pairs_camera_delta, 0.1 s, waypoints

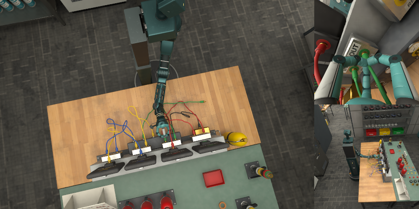R 58 250 1303, 20 96 19, -7 -18 98, 0, tips 0 -3 133, 8 5 134, -7 4 133. Base. Camera 1482, 0 -14 -99

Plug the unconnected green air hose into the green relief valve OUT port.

position x=+3 y=+12 z=+0 rotation rx=+0.4 ry=-0.3 rz=-0.9 grip=+27 thumb thumb_x=+0 thumb_y=+20 thumb_z=-20 index index_x=-29 index_y=-17 index_z=-35 middle middle_x=+30 middle_y=-17 middle_z=-34 | base forward=+0 left=+0 turn_left=+0.0
